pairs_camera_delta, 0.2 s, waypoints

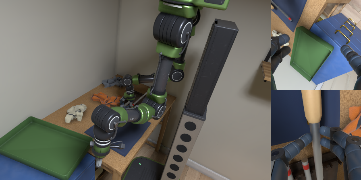R -88 125 1423, -39 68 62, -77 -61 18, 11, tips 0 -14 145, 12 14 147, -12 14 147. L -144 257 765, -18 45 87, -9 88 -47, 89, tips 0 53 146, 12 -53 147, -12 -53 147. Base. Camera 939, 13 -84 -52

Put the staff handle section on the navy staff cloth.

R: position x=-14 y=+29 z=-39 rotation rx=+0.4 ry=-1.3 rz=+1.2 grip=-11 thumb thumb_x=+0 thumb_y=+13 thumb_z=-6 index index_x=+0 index_y=-11 index_z=-5 middle middle_x=+0 middle_y=-11 middle_z=-4 | L: grip=+1 thumb thumb_x=+0 thumb_y=+0 thumb_z=+0 index index_x=+0 index_y=+0 index_z=+0 middle middle_x=+0 middle_y=+0 middle_z=+0 | base forward=+0 left=+0 turn_left=+0.0
